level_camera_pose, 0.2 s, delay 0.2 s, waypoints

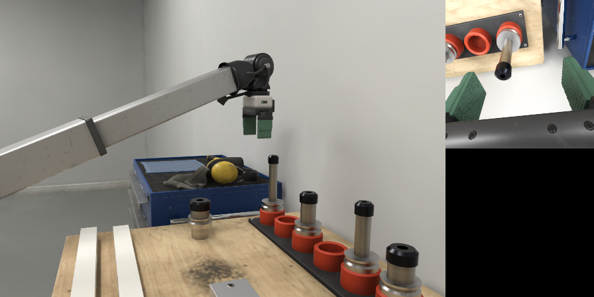R 97 99 1051, 0 100 0, -31 0 95, 94. Camera 369, 0 14 99, 100 0 0
R524525513500600500469500595094

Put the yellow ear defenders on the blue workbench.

R524524517500600500469500595083
